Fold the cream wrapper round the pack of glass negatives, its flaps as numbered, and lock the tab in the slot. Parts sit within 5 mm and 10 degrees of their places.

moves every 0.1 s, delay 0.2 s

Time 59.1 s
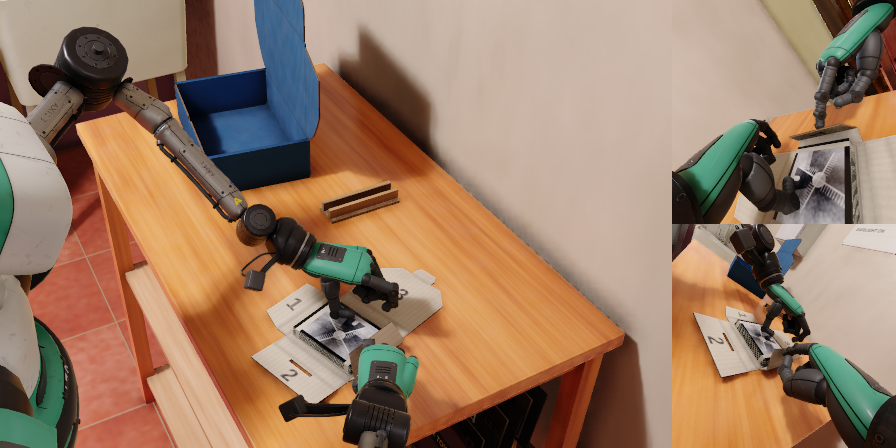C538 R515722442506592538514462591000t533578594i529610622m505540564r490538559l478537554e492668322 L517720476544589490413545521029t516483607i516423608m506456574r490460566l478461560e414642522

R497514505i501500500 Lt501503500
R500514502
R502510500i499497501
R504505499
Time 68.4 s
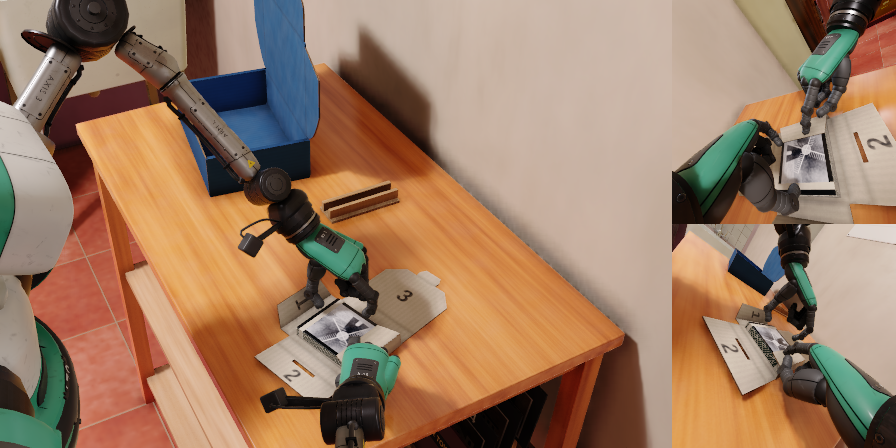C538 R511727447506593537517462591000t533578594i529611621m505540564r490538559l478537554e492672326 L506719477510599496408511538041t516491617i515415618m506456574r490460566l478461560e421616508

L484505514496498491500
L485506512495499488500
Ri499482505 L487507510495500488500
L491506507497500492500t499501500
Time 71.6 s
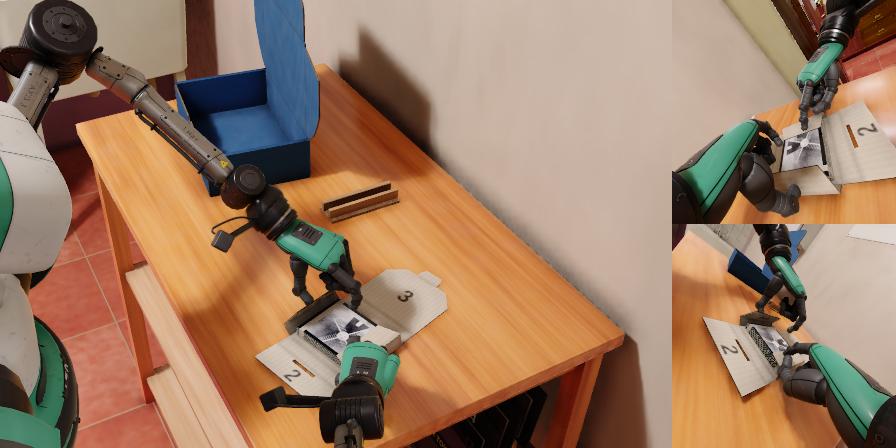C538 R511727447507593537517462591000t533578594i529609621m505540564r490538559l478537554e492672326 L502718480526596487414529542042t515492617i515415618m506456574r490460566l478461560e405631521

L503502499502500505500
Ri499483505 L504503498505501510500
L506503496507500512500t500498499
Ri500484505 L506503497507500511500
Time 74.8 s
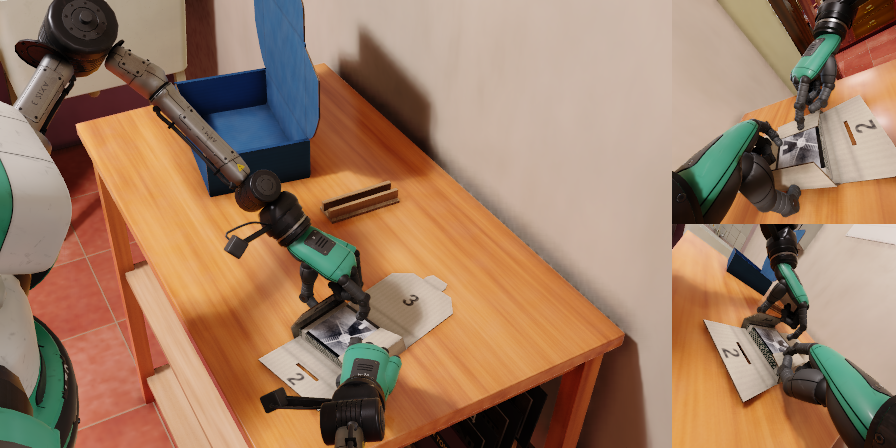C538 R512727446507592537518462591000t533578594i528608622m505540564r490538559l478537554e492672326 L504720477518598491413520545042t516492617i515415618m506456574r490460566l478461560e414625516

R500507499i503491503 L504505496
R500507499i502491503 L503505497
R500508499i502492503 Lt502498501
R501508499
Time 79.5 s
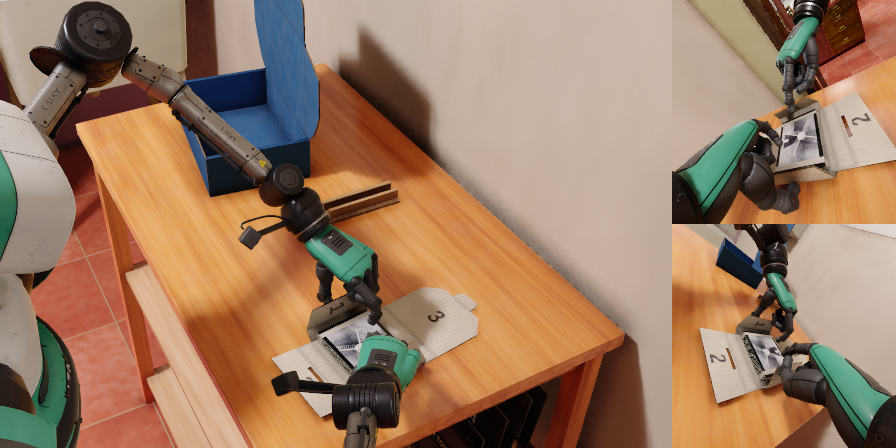C538 R518716438508595530524468592000t532578595i530608622m505540564r490538559l478537554e492665321 L509720477519597487421523557039t516489617i515415618m506456574r490460566l478461560e418630517

R525523477499493500500 L500501501t500501500
R516528488499494500500
R507524497500496500500
R501515501
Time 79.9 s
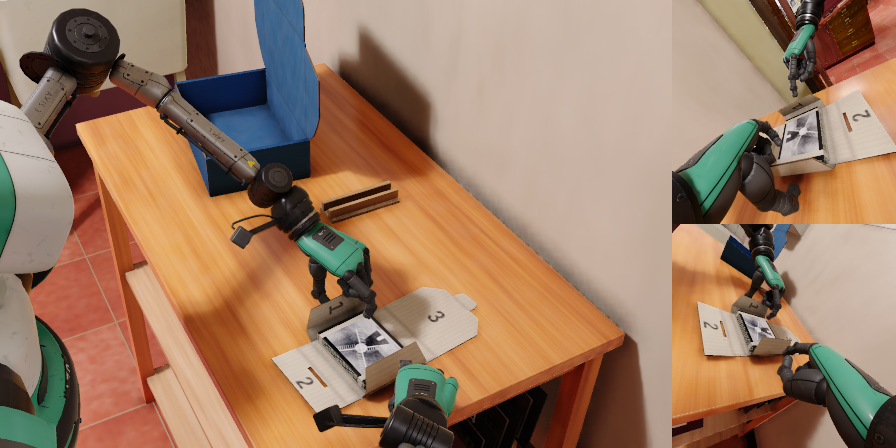C538 R529721427505596529517471594000t532578595i529610621m505540564r490538559l478537554e489665315 L508720479523596485421527555041t515491617i515415618m506456574r490460566l478461560e412634520

R500506500
L500500500
hold
hold
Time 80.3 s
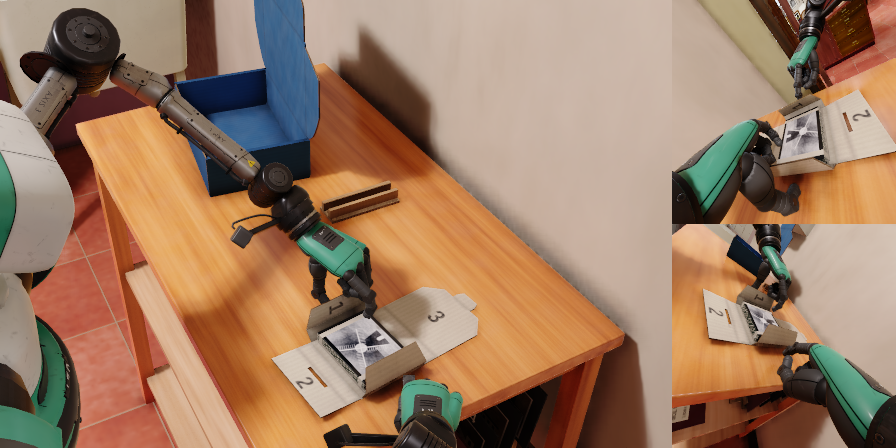C538 R529726427504596529515471594000t532578595i529610621m505540564r490538559l478537554e489670317 L508720479522596485421527555041t515491617i515415618m506456574r490460566l478461560e412634520

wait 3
R499500500 L499500500
hold
R499499500 L499499500
hold
hold
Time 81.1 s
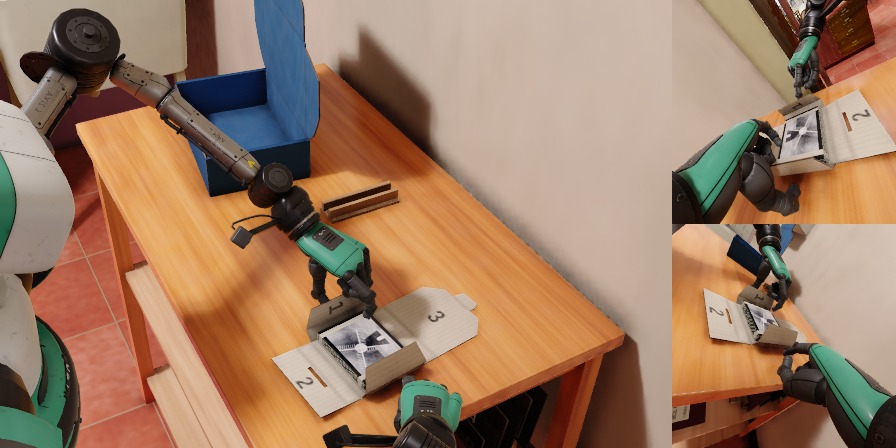C538 R529726427505596529515471594000t532578595i529610621m505540564r490538559l478537554e489670317 L508720479522596485421527555041t515491617i515415618m506456574r490460566l478461560e412634520

hold
R507507511500499500500 L498501504500499500500
R513513522500497500500e509509527 L496501509500497500500
R509511522500496500500 L495502511500497500500
R501504516500496500500 L495501511500497500500
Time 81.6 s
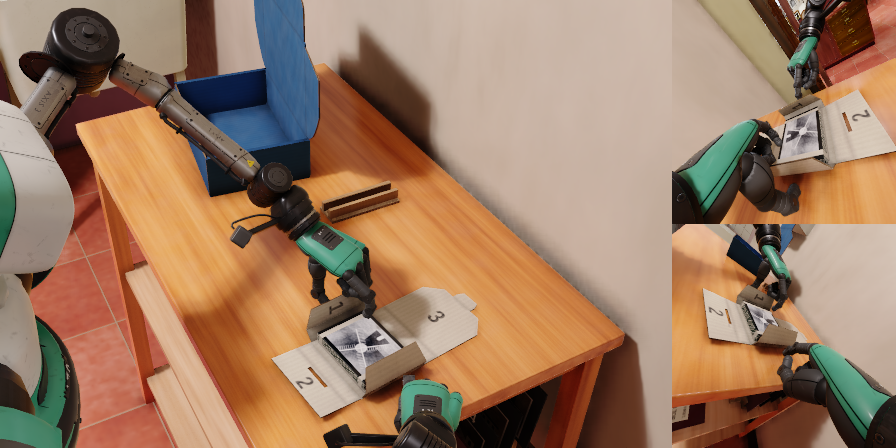C538 R530727428505596529515471594000t532578595i529610621m505540564r490538559l478537554e490671318 L507720479522596485421527555041t515491617i515415618m506456574r490460566l478461560e412634520

R494501514500496499500 L494501510500497500500
R490500517500497499500 L495500509500497500500
R488500519500498500500 L496500508
R489499518500498500500 L497501506500499500500
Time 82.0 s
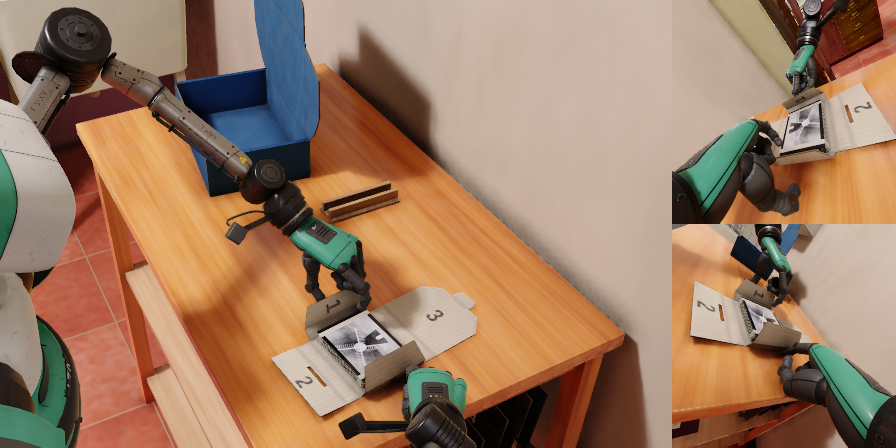C538 R531730436503596529509471595000t532578595i529609621m505540564r490538559l478537554e492673327 L505720484523596486418527551041t515491617i515415618m506456574r490460566l478461560e408634521

R493499511
R497500505i501502500 L499501501
hold
hold
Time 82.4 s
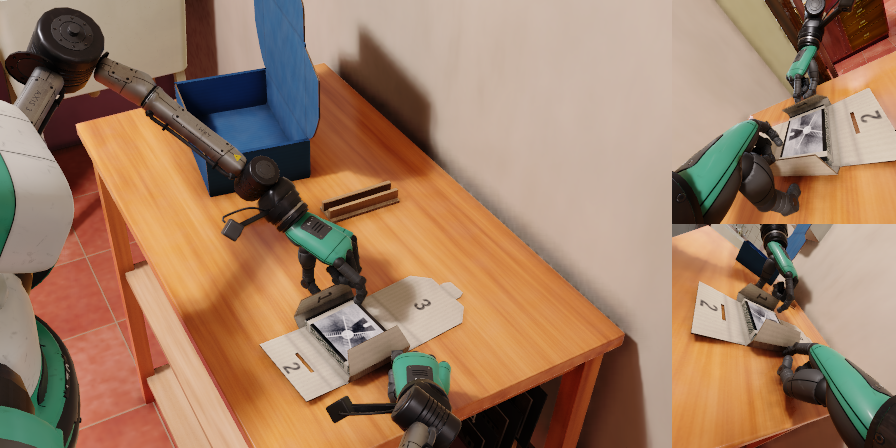C538 R527730443502596529506471596000t532578595i528609622m505540564r490538559l478537554e493673331 L504720486524596486417528549041t515491617i515415618m506456574r490460566l478461560e406634522

Ri501502499
Ri500501499 Lm500500501
L500500500
Ri501502499 L502497500498500498500
Ri501502499 L504493501496501495500
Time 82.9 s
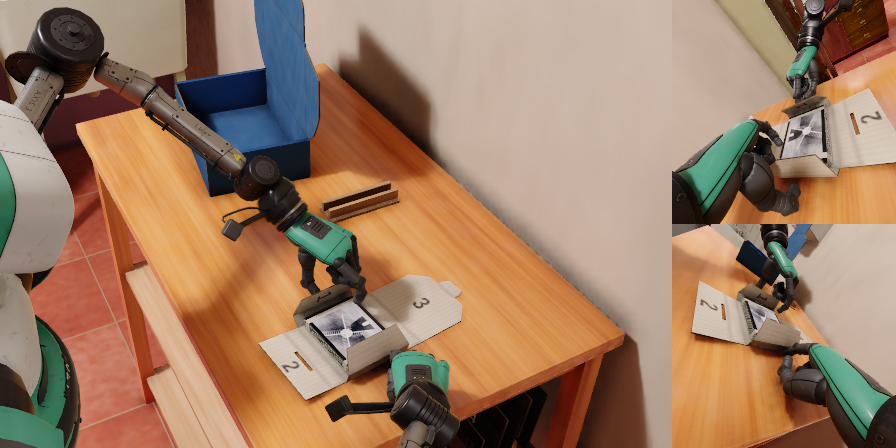C538 R527730443502596529506471595000t532578595i529610622m505540564r490538559l478537554e493674331 L504720487524596486417527549041t515491617i515415618m506456574r490460566l478461560e406634522

L508495502494501491500
L511499503493500490500
L511503502495500492500
L510503498498500495500
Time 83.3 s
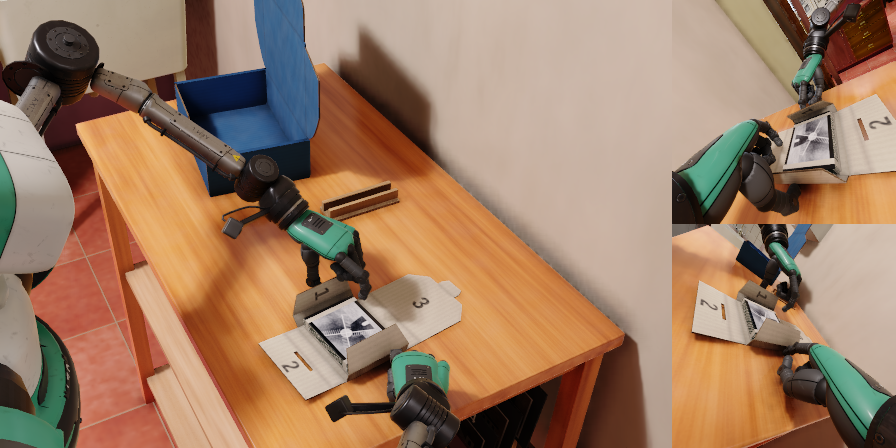C538 R527730443502596529506471595000t532578595i529610621m505540564r490538559l478537554e493674331 L506719487532593481420537548041t515491617i515415618m506456575r490460566l478461560e403640524

R500499501 L507501494
R499499501i500501500 L505498493
R498499502 L504497493
R498500502 L504498493
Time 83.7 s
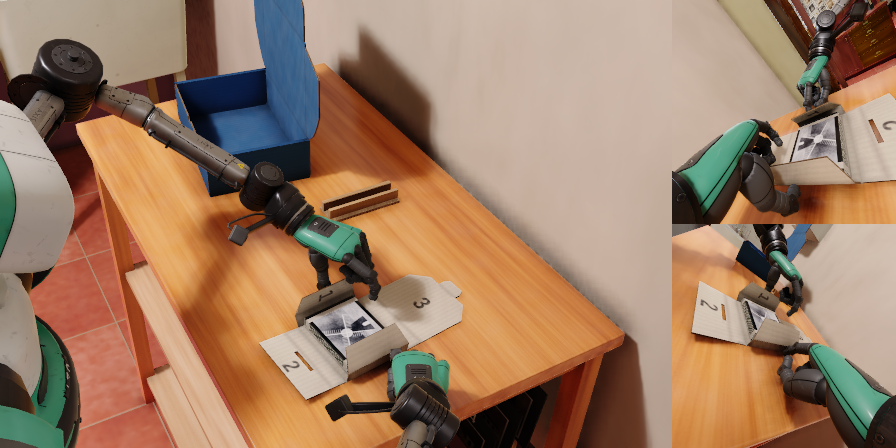C538 R527730443502596529506471595000t532578595i529610621m505540564r490538559l478537554e493674332 L510719486537590478423543547041t515492617i515415618m506456575r490460566l478461560e402648525

R498500503 L504500493
R498501503i502503499 L504501493m500500499
L503501495
Ri503504498 L502500496
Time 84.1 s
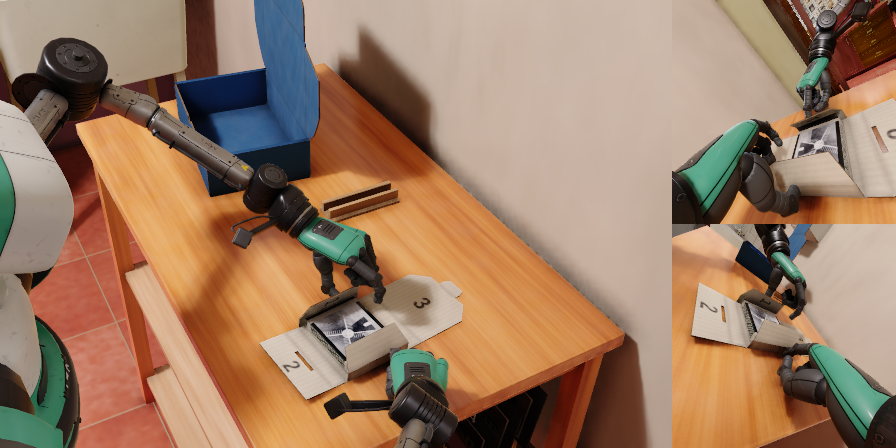C538 R527730444502596529507471595000t532578595i527608622m505540564r490538559l478537554e493673332 L512719484537590478423543547042t514492617i515415618m506456575r490460566l478461560e405647525

hold
Ri504505497 Lt502498499
Ri504506497 Lt502497499
hold
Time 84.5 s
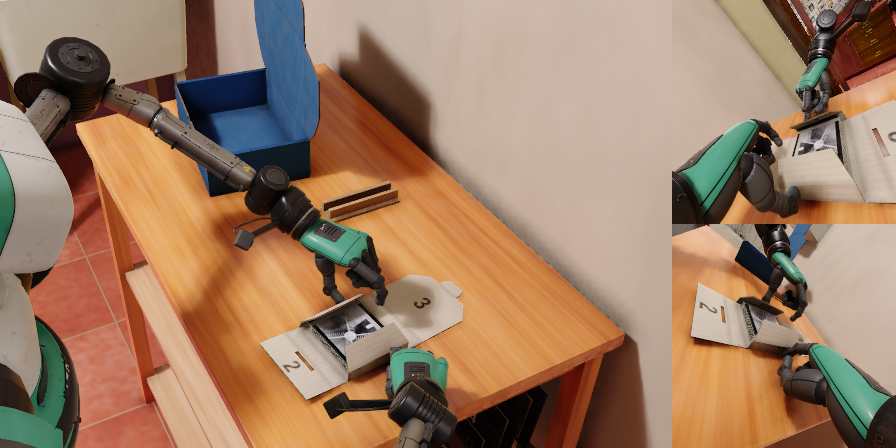C538 R527730444502596530507470595000t532578595i527607622m505540564r490538559l478537554e493673332 L512719483537590478423543547043t514493617i515415618m506456574r490460566l478461560e406647524

Ri504505498
Lt503496499
L499500500
R499500499 L497500504
